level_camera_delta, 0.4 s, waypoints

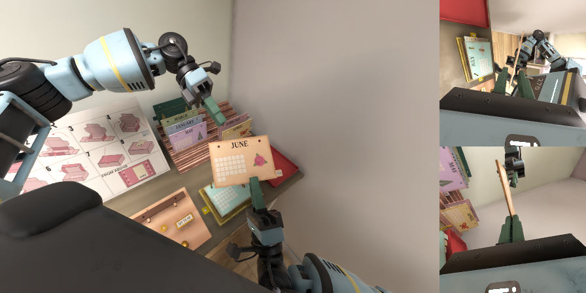R 85 329 186, -17 -53 83, 8 -85 -53, 3. L 1 238 316, 57 59 -57, 15 -76 -63, 22. Base. Head 22 47. Camera 517, 0 73 68, 100 0 0

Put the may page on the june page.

R501557513464472486498 L434535557541487531500 B500500500 E499500
